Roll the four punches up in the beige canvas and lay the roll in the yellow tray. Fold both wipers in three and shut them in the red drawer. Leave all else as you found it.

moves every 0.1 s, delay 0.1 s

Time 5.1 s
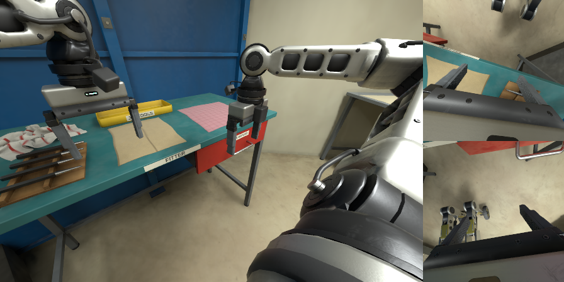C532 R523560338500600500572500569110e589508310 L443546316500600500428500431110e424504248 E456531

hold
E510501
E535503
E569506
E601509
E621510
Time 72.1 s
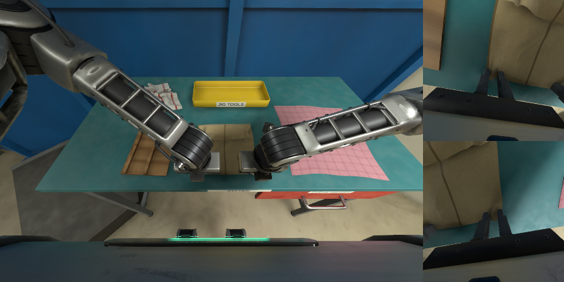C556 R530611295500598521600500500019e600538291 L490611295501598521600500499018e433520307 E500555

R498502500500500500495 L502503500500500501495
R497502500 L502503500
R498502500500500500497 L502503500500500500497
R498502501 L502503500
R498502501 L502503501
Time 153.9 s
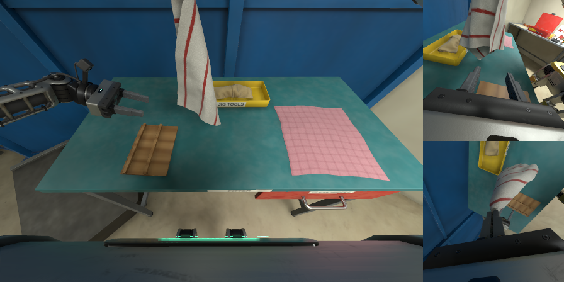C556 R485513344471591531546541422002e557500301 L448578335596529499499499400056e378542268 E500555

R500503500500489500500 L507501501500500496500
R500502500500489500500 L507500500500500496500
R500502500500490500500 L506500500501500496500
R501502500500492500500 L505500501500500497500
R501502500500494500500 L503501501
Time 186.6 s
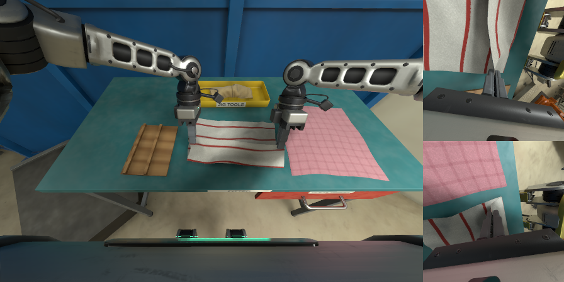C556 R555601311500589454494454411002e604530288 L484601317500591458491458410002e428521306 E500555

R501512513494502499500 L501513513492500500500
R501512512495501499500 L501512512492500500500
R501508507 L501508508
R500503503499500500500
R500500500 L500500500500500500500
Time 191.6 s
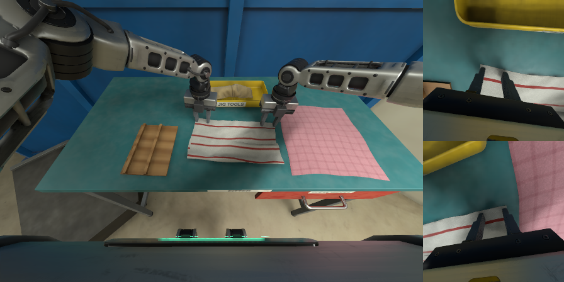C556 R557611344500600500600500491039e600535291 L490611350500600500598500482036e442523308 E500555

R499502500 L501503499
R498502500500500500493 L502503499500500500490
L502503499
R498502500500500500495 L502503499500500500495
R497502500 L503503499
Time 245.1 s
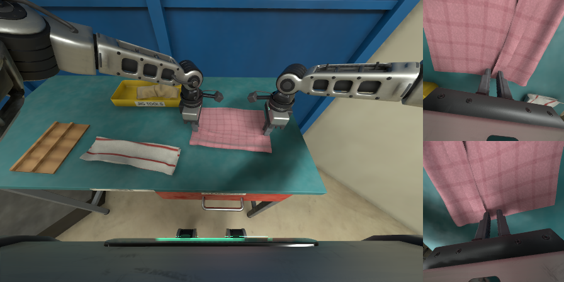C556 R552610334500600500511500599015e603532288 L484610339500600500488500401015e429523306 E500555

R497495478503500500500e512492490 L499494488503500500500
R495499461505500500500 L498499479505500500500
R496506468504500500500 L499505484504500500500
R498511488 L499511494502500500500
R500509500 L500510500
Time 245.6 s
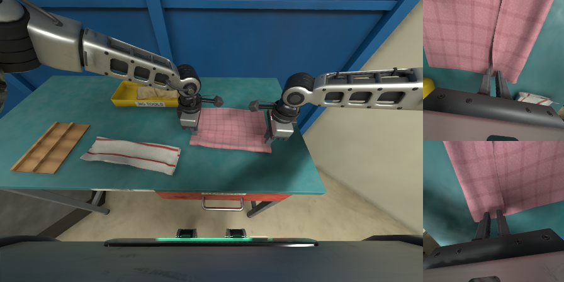C556 R550609323500600506511494599015e608530284 L484609334500600505488505401012e426519306 E500555

R500504501500500500506 L499506500499500500509
R500501501499500500500 L499503501
R501501503498500500508 L500503502498500500507
R501501505498500500500 L500503503
R501501505499500500507 L500502502498500500506
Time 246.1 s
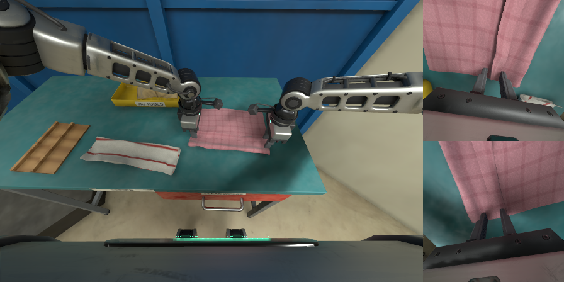C556 R550611323500600505511495599029e607531284 L484611334500600505488505401027e426520306 E500555

R500501505499500500500 L500502503
R500501505499500500507 L500503503499500500507
R501501505 L500503503
R501501504 L500502503
hold
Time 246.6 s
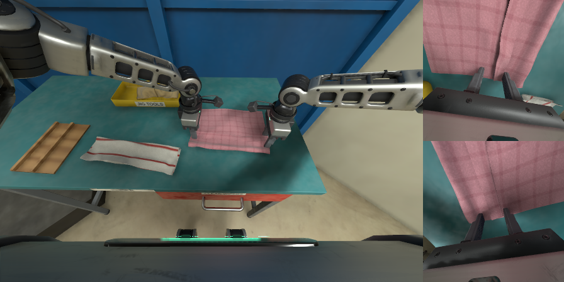C556 R550611325500600502511498599043e606532286 L484611335500600503488503401041e427521306 E500555

hold
R500501501500500500500
hold
R500499500 L500501500
R499490497499500500500 L500491497498500500500
R498482493498500500497 L499482491
R495484481 L497483477499500500500e492481495
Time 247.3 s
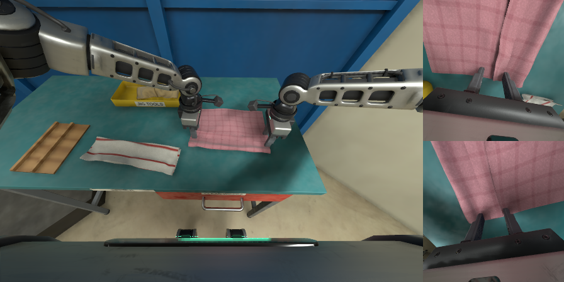C556 R550610325500600501511499599043e606531285 L484610335500600501488501401040e427521306 E500555

R493492471 L496492465
R495501474 L496501469
R497507485 L498507482
R498510493e499501502 L499510492
R499510497 L500510497
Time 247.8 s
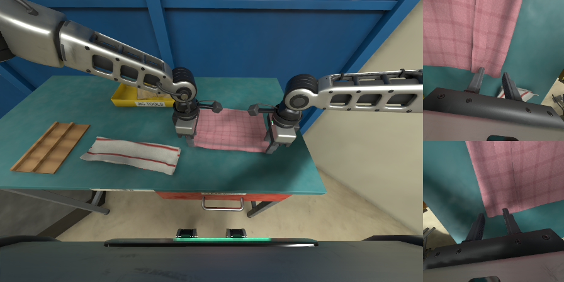C556 R548607315500600501511499599040e609530283 L482606322500600501488501401040e423515304 E500555

R499508499 L500509499
R500508499 L500508500
R500505500 L500506500
hold
hold
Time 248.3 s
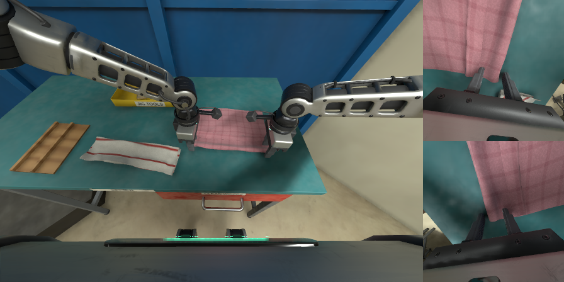C556 R547611314500600500511500599040e608531283 L482611321500600500488500401040e423517304 E500555

hold
R500501501
R500502501500500500493 L500501500500500500493
hold
hold
hold
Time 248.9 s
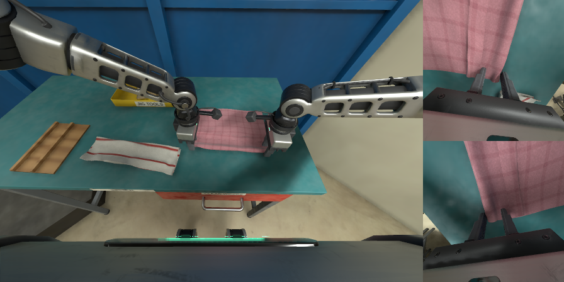C556 R547611314500600501510499599033e608531283 L482611321500600500488501401033e423517304 E500555

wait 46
R500500500499500500490 L500500500499500500490
R500500500499500500490 L500500500499500500490
R500501500500500500500 L500500500500500500500
R500501500500500500503
hold
hold
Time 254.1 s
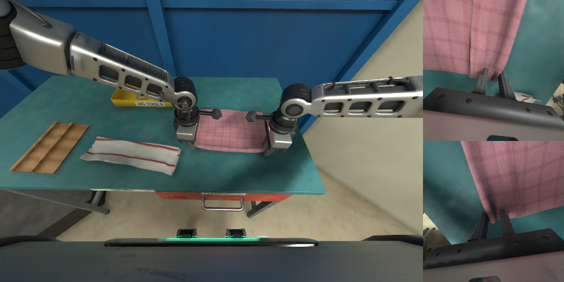C556 R547611314500600500510500599026e608531284 L482611321500600500488500401024e423517304 E500555

R500500500500500500490 L500501501500500500494
R500500500500500500490
hold
R500501500500500500503
R500501500500500500494 L500500500500500500492
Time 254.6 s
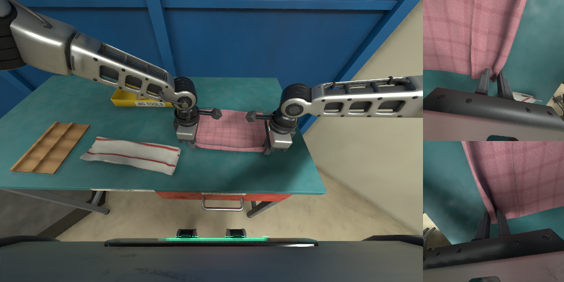C556 R547611314500600500510500599016e608531284 L482611321500600500488500401018e423517304 E500555

hold
R500500500500500500491
R500500500500500500494
R500501501500500500494
L500501500500500500497
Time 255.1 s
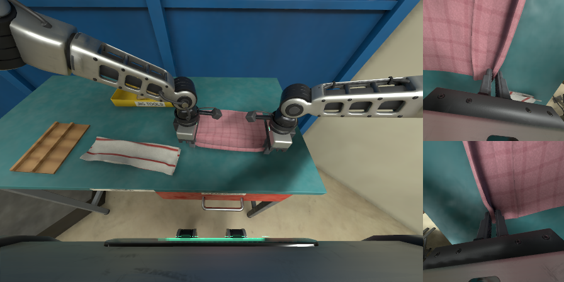C556 R547611314500600500510500599011e608531284 L482611321500600500488500401010e423517304 E500555

R500500500
R500500500500500500495 L500501500500500500495
hold
hold
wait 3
R500494500 L500495500
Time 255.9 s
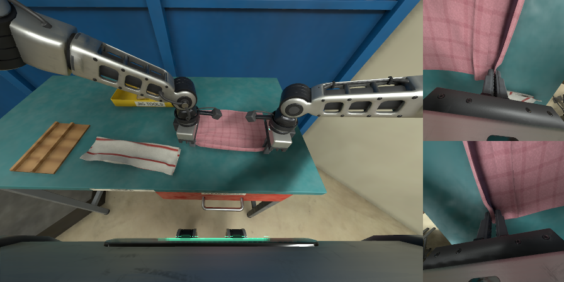C556 R547611314500600500510500599011e608531284 L482611321500600500488500401003e423517304 E500555

R500487500 L500488499
R501479500 L500480499
R500475500 L500476499
R500473500 L500473499
R500475500 L500475499
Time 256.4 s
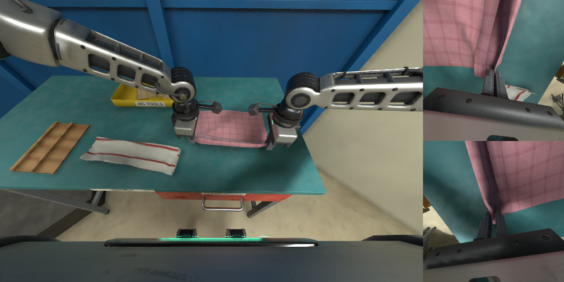C556 R547605314500600500510500599010e609528282 L482605321500600500488500401003e422513303 E500555

R500484500 L500484499
hold
hold
hold
hold
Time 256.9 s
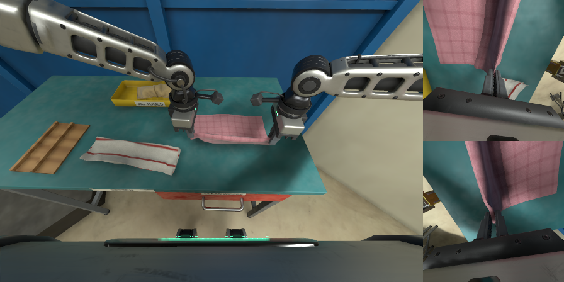C556 R547596314500600500510500599010e610525281 L482597320500600500488500401003e420510302 E500555

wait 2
R500484499e501491498 L500484499
R500467498e503485495 L499467497
R500459498e503482494 L499459496
R500463500e501485496 L500463498
R501475510e497489501 L501475510
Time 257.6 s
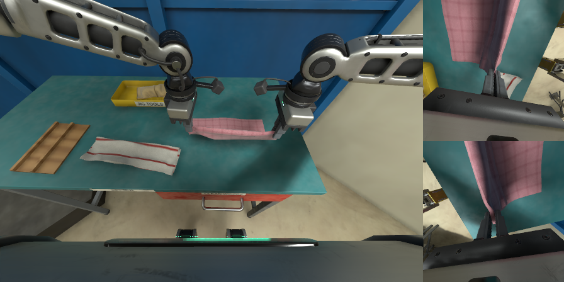C556 R547585313500600500510500599010e611520280 L482586320500600501488501401003e418504299 E500555

R502489519 L502488519
R502497516 L502497515
L500500506
R500500500
hold
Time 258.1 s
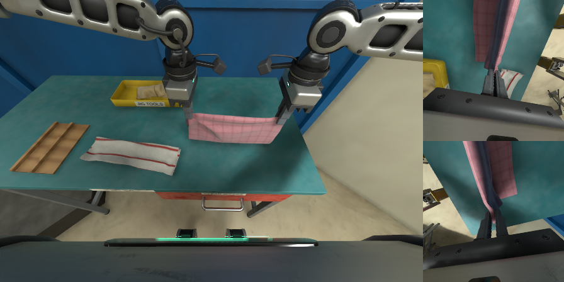C556 R548578319500600500510500599010e609518281 L483579325500600500488500401003e419502298 E500555

hold
hold
hold
hold
hold
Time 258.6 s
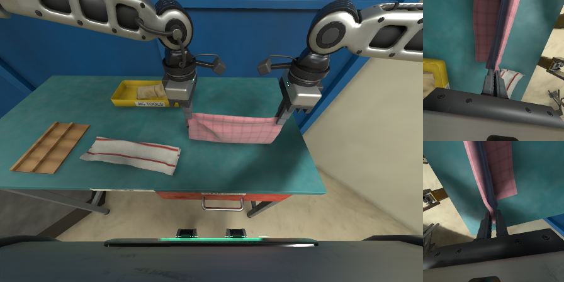C556 R548578319500600500510500599010e609518281 L482579325500600500488500401003e419502298 E500555

hold
hold
hold
hold
hold
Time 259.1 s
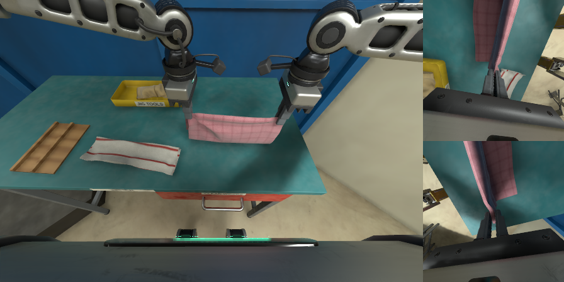C556 R548578319500600500510500599010e609518281 L482579325500600500488500401003e419502298 E500555

hold
hold
hold
hold
hold
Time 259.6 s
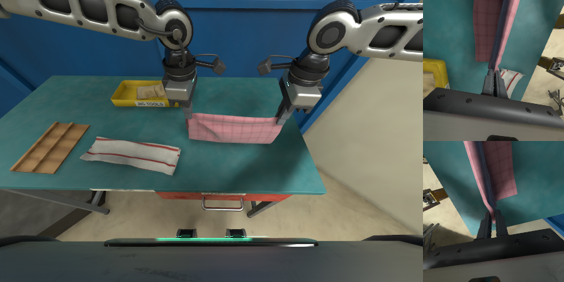C556 R548578319500600500510500599010e609518281 L482579325500600500488500401003e419502298 E500555

hold
hold
R499507492 L499507492
R498514484 L498514484
R497518480 L498518480e498502500
R497518481 L498518481e499501500
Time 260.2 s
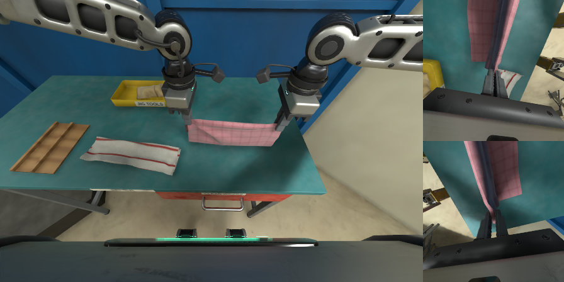C556 R547582315500600500510500599010e610519280 L482583320500600500488500401003e418503298 E500555

R498518482 L498518482
R499518482 L498518482
R498518483 L498519482
R498518484 L498517483
R499511490 L498511490
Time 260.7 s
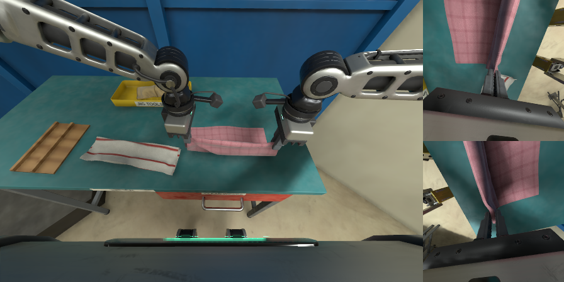C556 R546592305500600500510500599010e612523279 L481592311500600500488500401003e417505299 E500555

hold
L500500500
hold
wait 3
R500496517494498500500 L500497514494498501500
R501492533489497500500 L500495528488497501500
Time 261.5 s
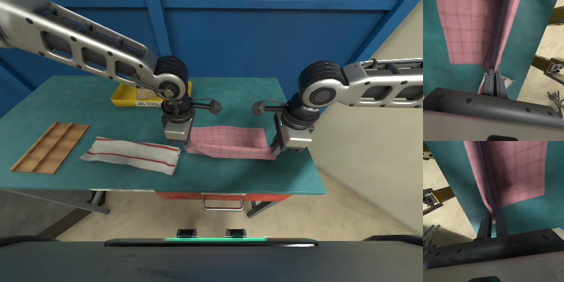C556 R546594303500600500510500599010e612524279 L480594309500600500488500401003e417506299 E500555

R500496535488497501500 L500500531487497500500
R500504527490498501500e483500517 L500505525490497500500
R501507523491499500500 L500506522491497501500
R501508523491499500500 L500507522491498501500
R500511522491499500500 L500510522491498500500
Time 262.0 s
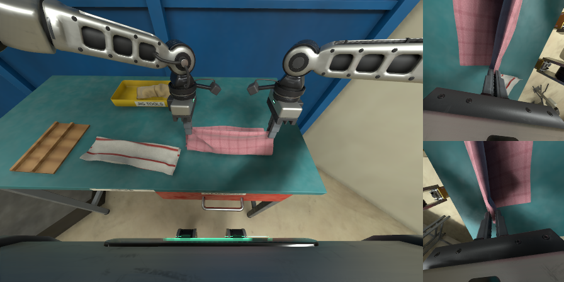C556 R546593319499598481506519598010e604524288 L481594323499598480494480402003e422513303 E500555

R500512521491499501500 L500512520491498500500
R501513520491499500500 L500513518491499501500
R501514520491499500500 L500513518491499501500
R500514517492499500500 L500513515492499500500
R500514514493499501500 L499514513493499500500
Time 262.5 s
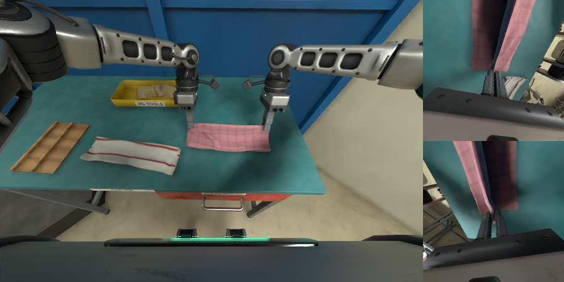C556 R547600330499593463504537593010e592530296 L481600333499593463497463407003e432525307 E500555

R500514512494498501500 L500514511494499501500
R501514511494499500500 L500513511494499501500
R501509508 L500508507
R500503503499500500500
L500499500500500500500
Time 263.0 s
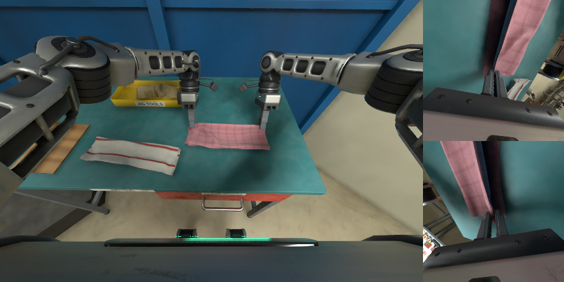C556 R547607336499588453502547588010e581537301 L481607339499588453498453412003e443535308 E500555

hold
L500500500
R501501500501500500500
R501503502504500500500 L499503502504500501500
R500504505507500500518 L499505504507500500519
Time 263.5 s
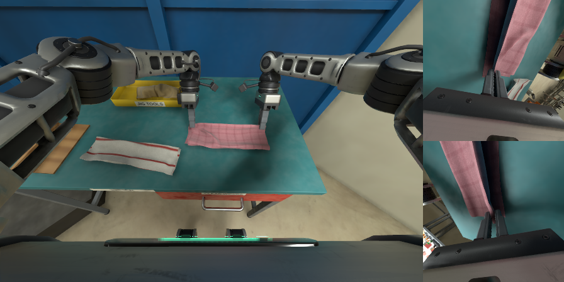C556 R547607336499588453502547588010e581537301 L481607339499588453498453412003e443535308 E500555

R500503505507500500500 L499503504507500500500
R500501504507500500500e507493498 L499501504507500500510
R500500509510500500500 L500500508510500500500
R499500515514500500500 L500500514514500500500
R500499518515500500500 L500499517515500500500
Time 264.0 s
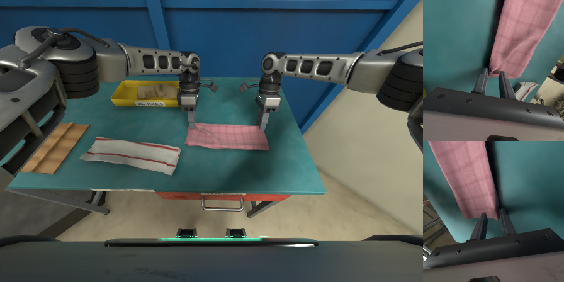C556 R547608339499594466502534594028e585534300 L481608342499594466498466406024e438532308 E500555

R500494518515500500500 L500495516514500500504e492482498
R501479513513500500500 L500479511513500499500
R500464503512500500506 L500463502512500500506
R500459485511500500500e526472483 L500459485511500500500
R500465472509500500500e529477479 L500465472509500500500
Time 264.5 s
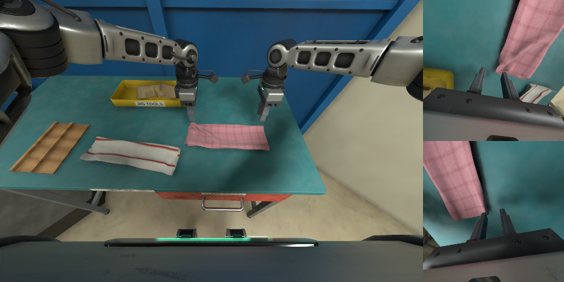C556 R547600346499600491502509600030e592528296 L481600348500600491498491400034e432519306 E500555

R500480477505500500500e519487485 L499479478505500500500
R500493491 L500493491502500500500
hold
hold
hold
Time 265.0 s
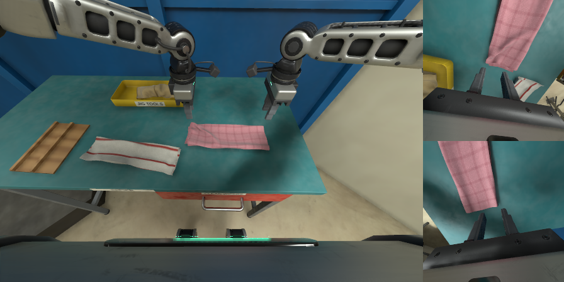C556 R547590338499600500502500600034e600521290 L481590340500600501498501400034e424509302 E500555

hold
hold
hold
B493500500
B480500500
B465500500
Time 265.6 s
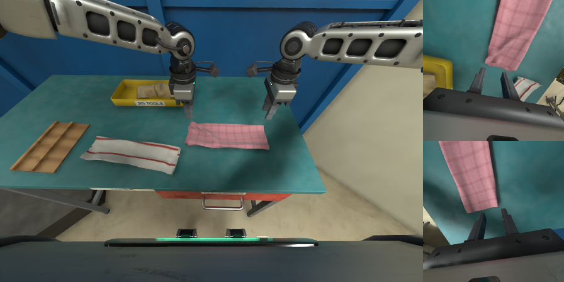C556 R547590338499600499502501600034e600521291 L481591339500600500498500400034e425509303 E500555

B453500499
B444500499
B440500500
B439500500
B441500500
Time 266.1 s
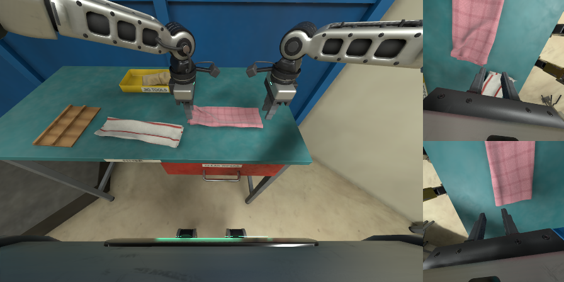C556 R547590338499600500502500600034e600521294 L481590340500600500498500400034e425509306 E500555

B447500499
B457500499
B470500500
B484500500
hold
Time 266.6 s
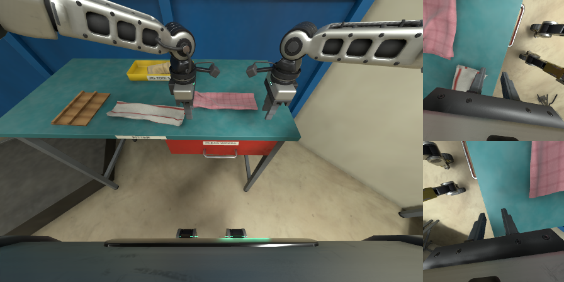C556 R547590338499600500502500600034e600521292 L481590340500600501498501400034e425509304 E500555

hold
hold
hold
hold
hold
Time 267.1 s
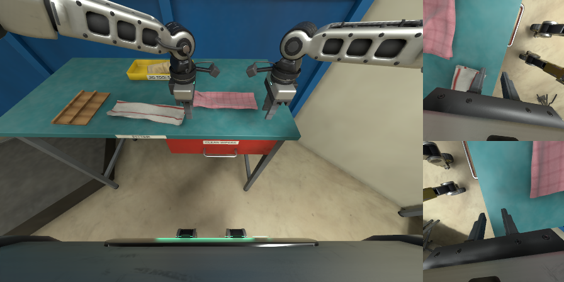C556 R547590338499600500502500600034e600521290 L481590340500600500498500400034e425509303 E500555

hold
R493503493502500500500
R486505485504500500500
R481508479506500500500
R479509476507500500500
R476510473507500500500
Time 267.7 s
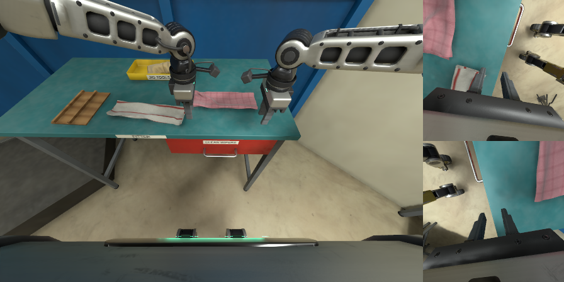C556 R542592333500600505502495600034e600522290 L481590340500600500498500400034e425509303 E500555

R473511472507500500500
R471517473508500500500
R472523477508500500500e481508514
R474531486508500500500e477514516
R477537494509500500500e476521516
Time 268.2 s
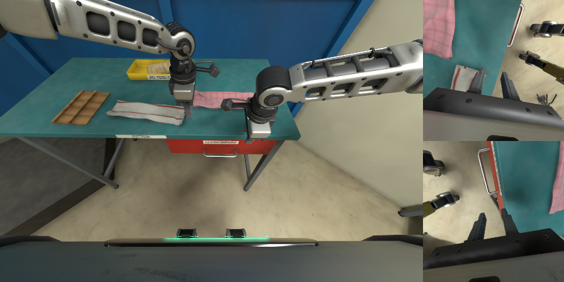C556 R528600319500598519502481598034e595524294 L481590340500600500498500400034e425509303 E500555

R481540500509500500500e476526513 Le500500500
R483539503508500500497
R484536504507500500500
R485533503507500500500
R488528502506500500500
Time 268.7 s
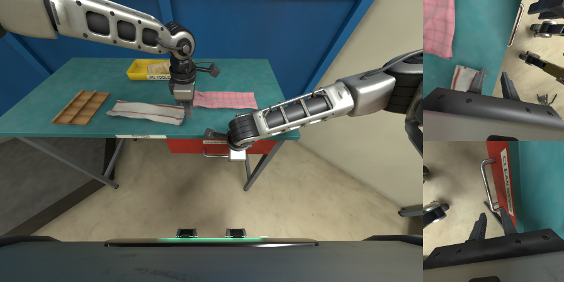C556 R517620319501594534502466594031e582537301 L481590340500600500498500400034e425509303 E500555

R491523502505500500500
R495513502503500500500
hold
R500500500
hold
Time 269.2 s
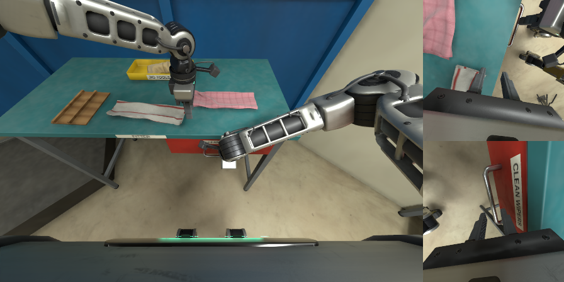C556 R513630319501591541501459591031e576546302 L481590340500600500498500400034e425509303 E500555

R500501500
R500507503
R500513506
R500517507
R500517507e494506500
R500516507
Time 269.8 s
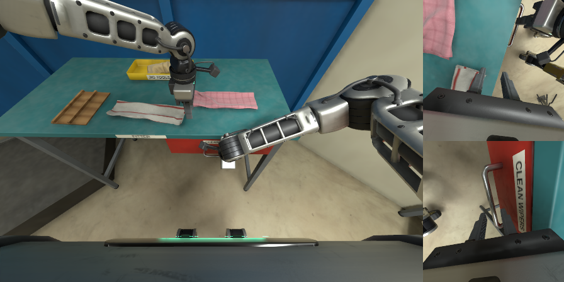C556 R513635321501591540502460591031e575548301 L481590340500600500498500400034e425509303 E500555

R500514506
R500509503
hold
hold
R500499500500500500469
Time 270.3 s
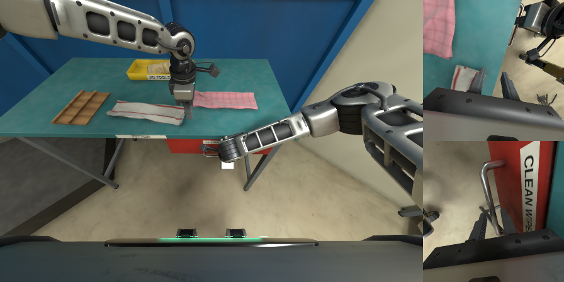C556 R513641324501591540502460591031e573551301 L481590340500600500498500400034e425509303 E500555

hold
hold
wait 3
R500501497
R500501495
R500501492
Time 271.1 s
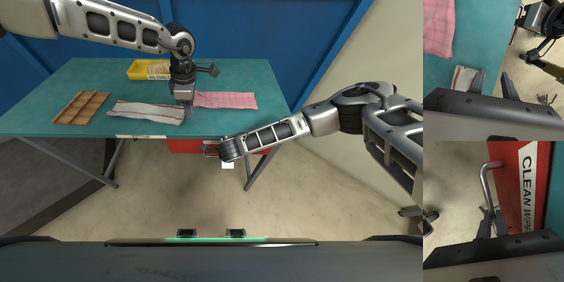C556 R513640324501591541502459591012e573551301 L481590340500600500498500400034e425509303 E500555

R500501491
R500501493
hold
hold
R500501491
